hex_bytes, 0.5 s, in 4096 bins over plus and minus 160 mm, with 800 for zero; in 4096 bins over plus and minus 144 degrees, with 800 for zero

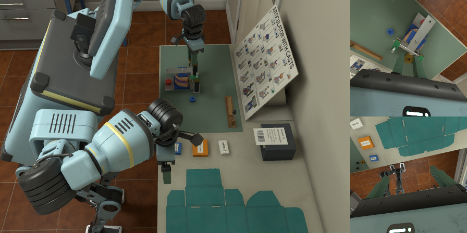R -35 928 582, 0 100 0, 2 0 -100, 110. L 55 1051 1150, 0 100 -1, -37 1 93, 23. Base. Camera 1206, -1 78 63, 100 1 0

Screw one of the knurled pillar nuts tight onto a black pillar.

8008008008008008000006579D17FE7FF7FC607E0A800800800
